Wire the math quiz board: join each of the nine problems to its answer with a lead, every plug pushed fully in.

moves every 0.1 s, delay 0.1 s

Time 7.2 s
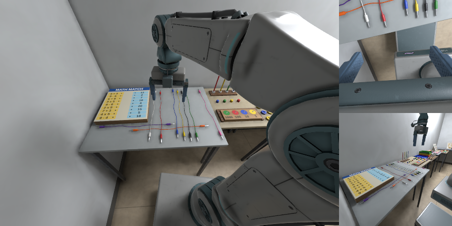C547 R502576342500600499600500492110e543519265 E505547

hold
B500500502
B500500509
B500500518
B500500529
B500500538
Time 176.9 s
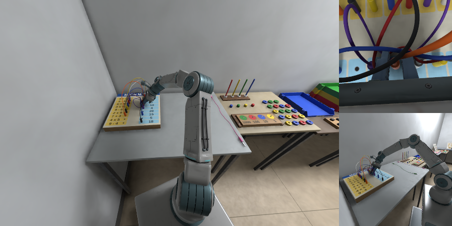C543 R449632418433574494491500600018e531556352 E477543

R511494501
R511494501
R508495501
R505498501
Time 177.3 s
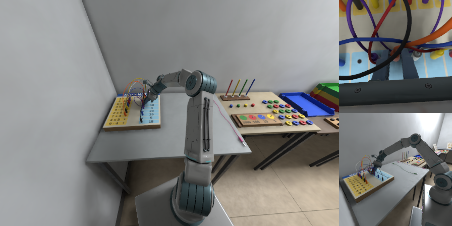C543 R452630418433574494491500600018e533555351 E477543

hold
R501500500
R500500500500500500482
hold
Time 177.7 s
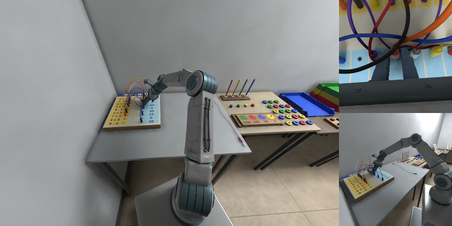C543 R453630418433574494491500600015e533555350 E477543

hold
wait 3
R500502500
R500504500
R500509500
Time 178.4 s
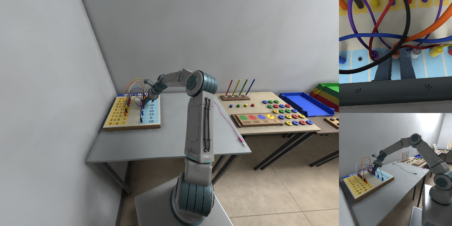C543 R453630418433574494491500600012e533555351 E477543

R500513500
R500515500
R500513500
hold
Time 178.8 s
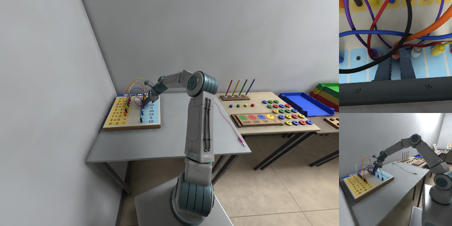C543 R453632418432573495491499600012e534556352 E477543

hold
hold
R500505500
R500500500
R500499500
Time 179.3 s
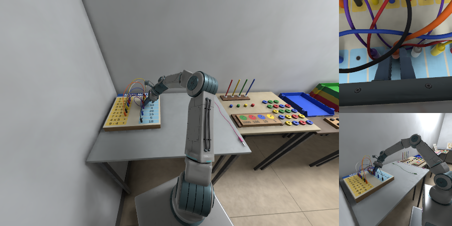C543 R453632418432573494491499600012e534556351 E477543

R500498500500500499511
hold
hold
hold
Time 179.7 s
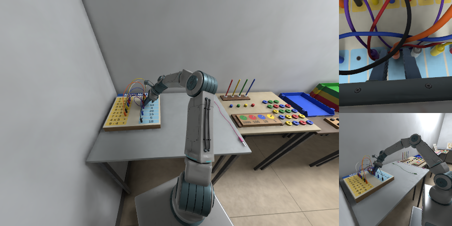C543 R453631418433574494491500600023e534555351 E477543

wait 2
R504495500
R510489501
R520478502
R528469502498501498500
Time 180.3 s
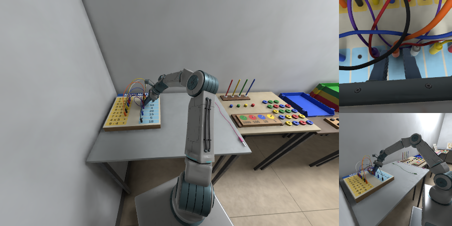C543 R455629418433574494491500600023e534554350 E477543

R537460501493502492500
R543457498488504485500
R545461493485507479500
R545469486484510476500
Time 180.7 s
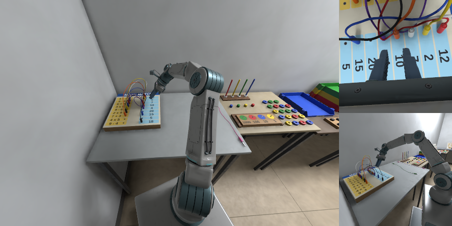C543 R470614419441580490495509599023e535549345 E477543

R545481478484512474500
R545490472484512474513
R545498465484512474500
R546504460484513474500
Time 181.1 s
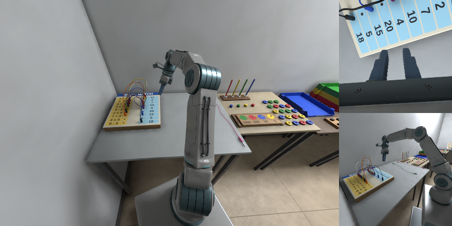C543 R488605411469592478517528594035e530543340 E477543

R549507456486514473500
R550508454488515473500
R550508453490516473500
R550508454491517473500
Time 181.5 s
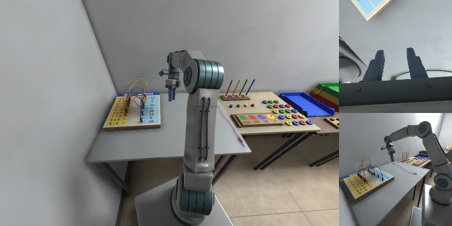C543 R508607394497593463547534582036e528537331 E477543

R548508455491518473500
R546509457491518474500
R543514458489519475500
R541519459488520477500
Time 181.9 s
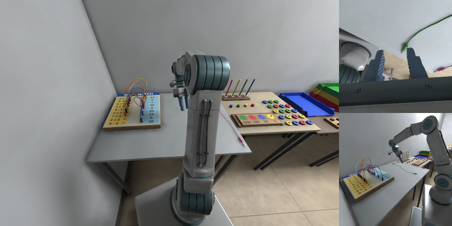C543 R528610376520584450575519563036e527532323 E477543

R538528459489519481500
R535533459491516485500
R530535463495511491500
R523533471498506495500
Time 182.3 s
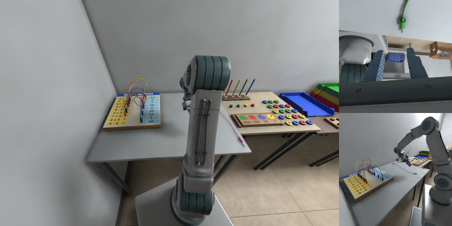C543 R544621359526569432592503538036e528533325 E477543

R515524480
R509515488500501500500
R505507494
R502502498500500500500
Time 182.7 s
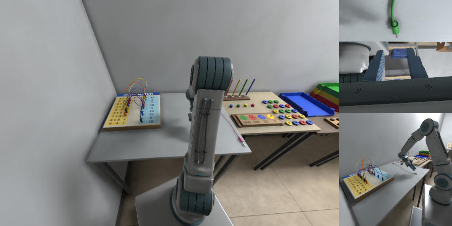C543 R551631350524567430594500533036e531534326 E477543

hold
hold
R500503500500499500490
R500507499
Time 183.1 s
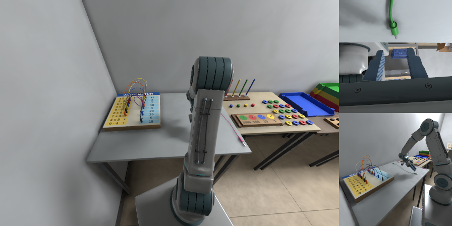C543 R552632350524567430594500533036e531534326 E477543

R500514498500497500500
R501518497500496500500
R501520497500496500500
R501518499
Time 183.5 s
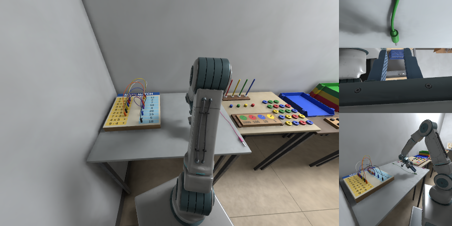C543 R552637349527567431593500536026e531535328 E477543

R500514499
R500510500
hold
hold
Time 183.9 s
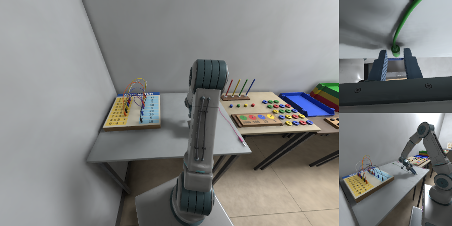C543 R552643348528567431593500538026e531538332 E477543

R500500500500500500474
hold
hold
hold
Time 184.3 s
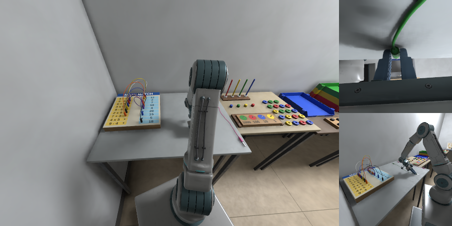C543 R552643348528567431593500538013e531538332 E477543

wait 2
R499494501
R498485502
R496471503
R492459504
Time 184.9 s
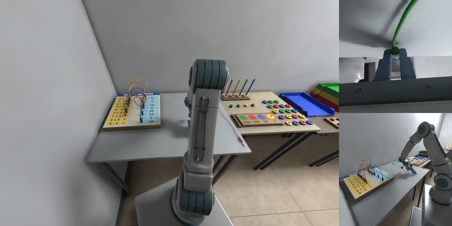C543 R552641349528567431593500538013e531537330 E477543

R480452507501501499500
R466453511501504498500
R450466513503507497500
R441481515506510496500e488498497
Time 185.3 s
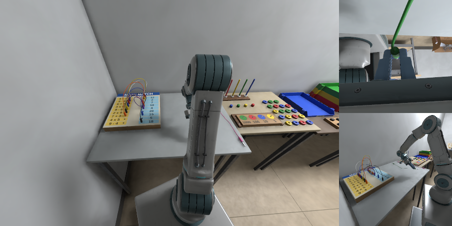C543 R544623352528568432593498536013e527531321 E477543

R436489514513511496500
R436491513520511495500
R436490511527509495500
R438489509530507494500
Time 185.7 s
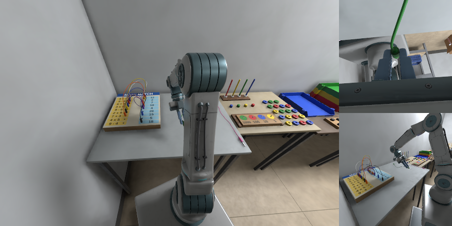C543 R519616357523577441597487521013e521529316 E477543

R439489507531505493500
R438490507531504493500
R437491507530503494500
R436491506529502495500
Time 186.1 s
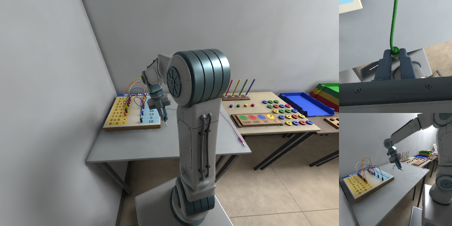C543 R493612360528593476596472504013e516524303 E477543

R435492505529500499500
R434493504530497502500
R436494504530494506500
R437497505530493509500
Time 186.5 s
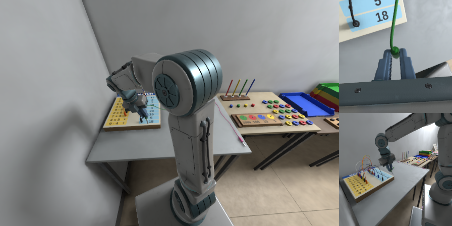C543 R467609362531594516595470492013e510524297 E477543

R440502510529494512500
R443508514528496514500
R449517523522497513500
R457523530515498510500
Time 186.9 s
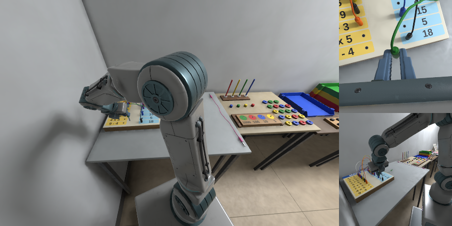C543 R441609365514582555599489490013e504525296 E477543

R472526533508499505500
R485523530
R496517523
R500512517
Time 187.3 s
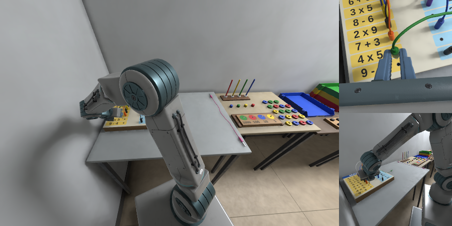C543 R428618376506575566600500491013e493530305 E477543

R501507509
hold
hold
hold
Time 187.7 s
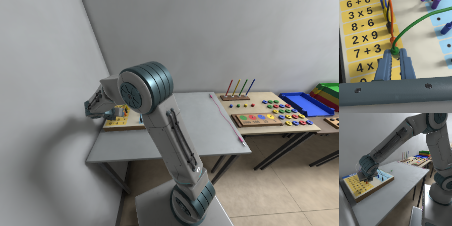C543 R427622381506575566600500491013e491532308 E477543

hold
hold
hold
hold
R501501500500500501500
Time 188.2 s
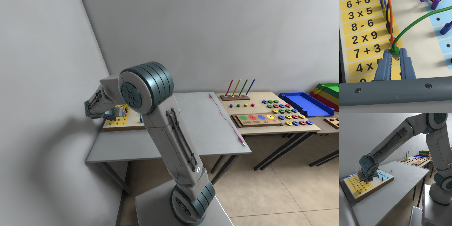C543 R427622381506575566600500491013e491532308 E477543

R501503501
R501507501
R501510500500500501500
R500511500e498503506
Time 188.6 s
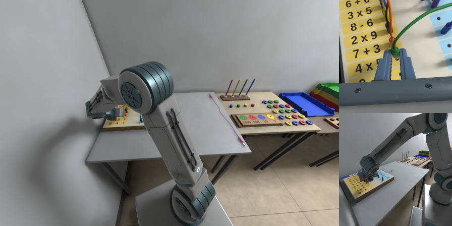C543 R428623381505575566600500491013e490532308 E477543

R500511500
R500512500
R500512500
R500512500
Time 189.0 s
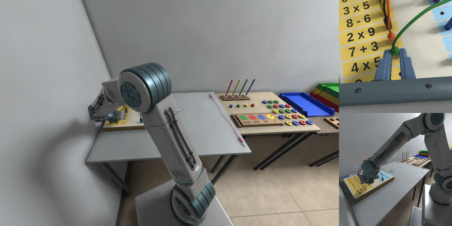C543 R428628381505574567600501491013e489534310 E477543

R500514500
R500515500
R500517500
R500515500
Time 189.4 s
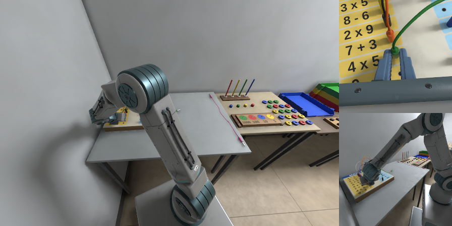C543 R428631381505574568600502491013e487535311 E477543

R500512500
R500512500
hold
hold
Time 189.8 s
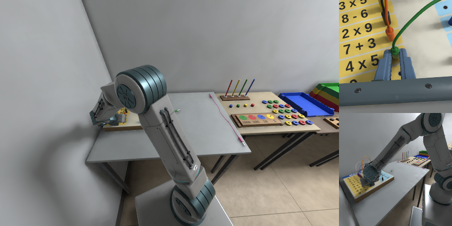C543 R427632382505573568600502491013e486535312 E477543

R500506500
R500501500
R500499500
R500499500499500500510
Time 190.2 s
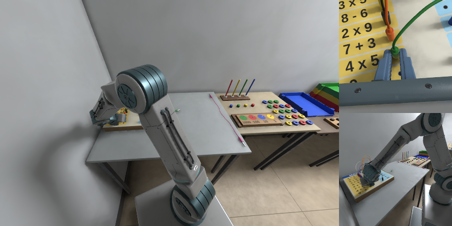C543 R428632381505574567600501491013e487535311 E477543

hold
hold
hold
R501500500
hold
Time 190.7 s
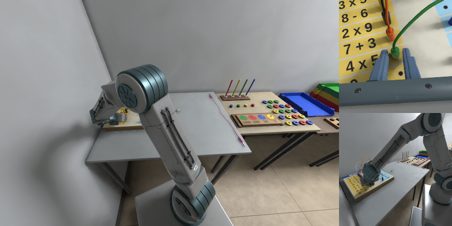C543 R428632381505574567600501491023e487535311 E477543

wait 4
R499500500
hold
hold
hold
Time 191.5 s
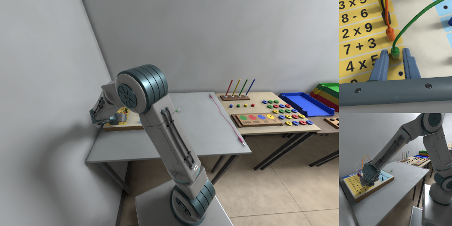C543 R428632381505574567600501491023e487535311 E477543

R500495496
R499489490
R498479481
R497470473499498499500
R499462467497491496500
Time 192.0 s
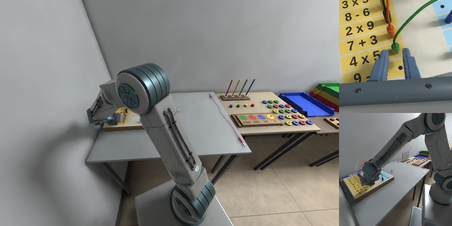C543 R427627377505574567600501491023e489533308 E477543

R501459465495483492500
R508463472493477489500
R514470481491474488500
R523479494490473487500
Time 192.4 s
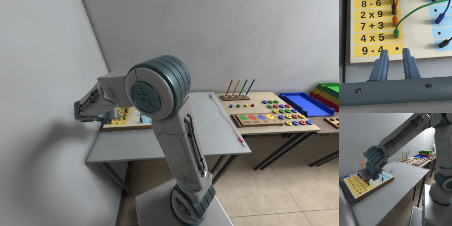C543 R428612364499578562599491513023e501526298 E477543

R529487504489474486513
R532495512489476483500
R531500516489476482500
R531503518490476480500
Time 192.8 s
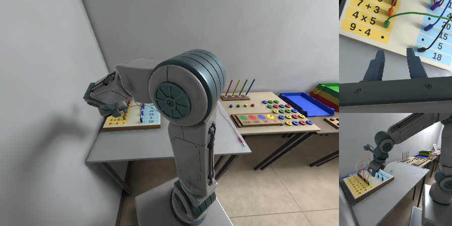C543 R439605364495587549584478549036e511523292 E477543

R531504519491476480500
R531504519492476480500
R532504520493476480500
R533504521495475480500
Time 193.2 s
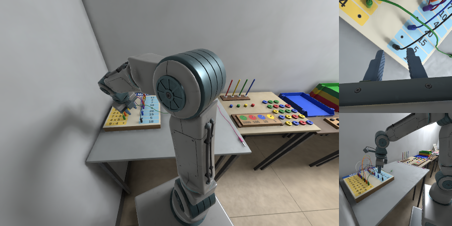C543 R452607372505593536554467577036e512523297 E477543

R533504522496475481500
R534504522496474482500
R533504523496474483500
R533504522496473483500
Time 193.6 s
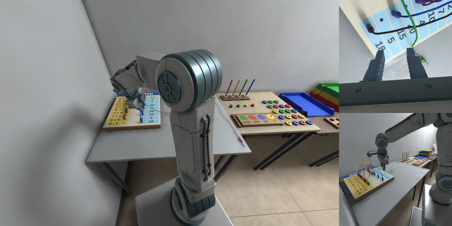C543 R465609381518592534513463592036e512524301 E477543

R532505522496473483500
R534506524496475482500
R538507526496478479500
R544512529496486475500
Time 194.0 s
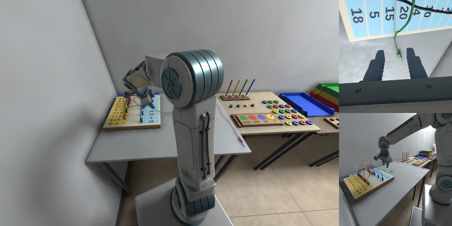C543 R479611391526589538470471591036e514525305 E477543

R548519530496494472500
R548528531497499472500e490520544
R545533528499500476500
R539534524500501484500
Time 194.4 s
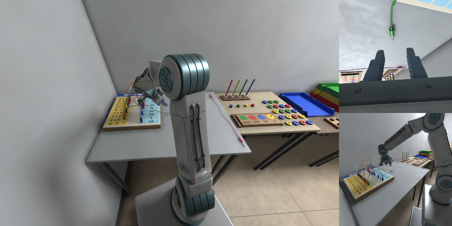C543 R498618403553576537451492587036e511531318 E477543

R531531518500501491500
R521523512500500496500
R513515507
R505506503
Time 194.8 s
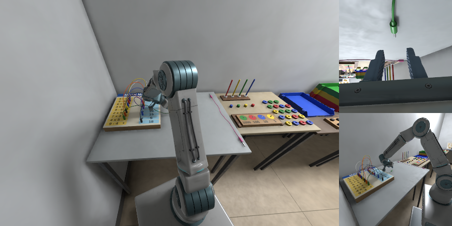C543 R511631411565567536451500587036e509538330 E477543

hold
hold
hold
R501503501500500500490
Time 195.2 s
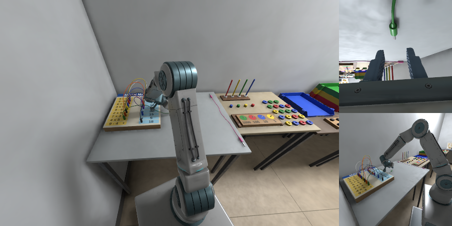C543 R512632412565567537450500587036e509538331 E477543

R502507501500501500500
R503514501
R503519501500501500500
R504520501500501500500
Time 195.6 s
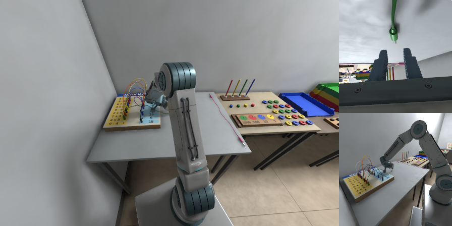C543 R513636412565567536451500587026e509540333 E477543

R502518501
R501513500
R500509500
R500504500
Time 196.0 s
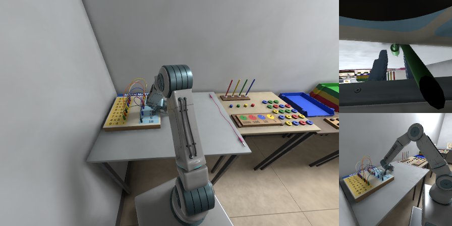C543 R514643413565567536452500588026e507543336 E477543

hold
hold
R500500500500500500474
hold
hold
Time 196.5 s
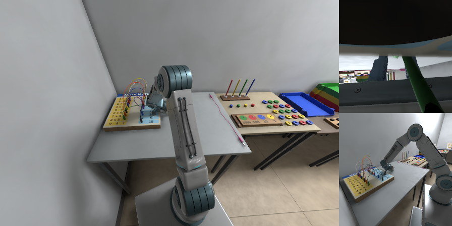C543 R514644413565567536452500588021e507543337 E477543

hold
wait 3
R499494499
R498485498500500501500
R496473497498501505500
